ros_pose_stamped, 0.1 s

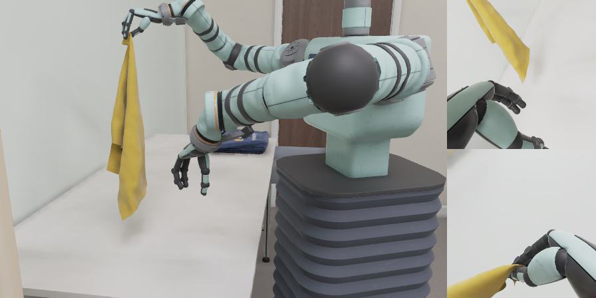R 536 -339 1373, 62 -3 -79, 79 -4 62, 0, tips 11 35 105, 18 39 104, 3 38 105. L 413 90 1055, -1 0 -100, -56 83 1, 49, tips 12 -9 105, 18 -70 105, 3 -70 105. Base. Camera 538 927 1359, -21 -94 -25, -98 22 0
right_pose: {position: {x: 0.5359, y: -0.3389, z: 1.3729}, orientation: {x: 0.686, y: 0.650, z: 0.225, w: 0.237}}
right_gripper: {position: 0.0000}
right_thumb: {thumb_x: 0.0114, thumb_y: 0.0347, thumb_z: 0.1045}
right_index: {index_x: 0.0178, index_y: 0.0390, index_z: 0.1043}
right_middle: {middle_x: 0.0033, middle_y: 0.0380, middle_z: 0.1053}
left_pose: {position: {x: 0.4134, y: 0.0902, z: 1.0550}, orientation: {x: 0.294, y: -0.956, z: -0.002, w: 0.003}}
left_gripper: {position: 0.0486}
left_thumb: {thumb_x: 0.0125, thumb_y: -0.0085, thumb_z: 0.1046}
left_index: {index_x: 0.0177, index_y: -0.0697, index_z: 0.1052}
left_middle: {middle_x: 0.0034, middle_y: -0.0698, middle_z: 0.1050}
base: {forward: 0.0000, left: 0.0000, turn_left: 0.000}

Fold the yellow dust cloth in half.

right_pose: {position: {x: 0.5351, y: -0.3367, z: 1.3741}, orientation: {x: 0.686, y: 0.650, z: 0.225, w: 0.238}}
right_thumb: {thumb_x: 0.0193, thumb_y: 0.0744, thumb_z: 0.0774}
right_index: {index_x: 0.0134, index_y: 0.0139, index_z: 0.0871}
right_middle: {middle_x: 0.0054, middle_y: 0.0239, middle_z: 0.0954}
left_pose: {position: {x: 0.4129, y: 0.0919, z: 1.0554}, orientation: {x: 0.294, y: -0.956, z: -0.001, w: 0.003}}
left_gripper: {position: 0.0488}
left_thumb: {thumb_x: 0.0128, thumb_y: -0.0082, thumb_z: 0.1049}
left_index: {index_x: 0.0178, index_y: -0.0702, index_z: 0.1055}
left_middle: {middle_x: 0.0034, middle_y: -0.0704, middle_z: 0.1051}
base: {forward: -0.0165, left: -0.0563, turn_left: -0.093}
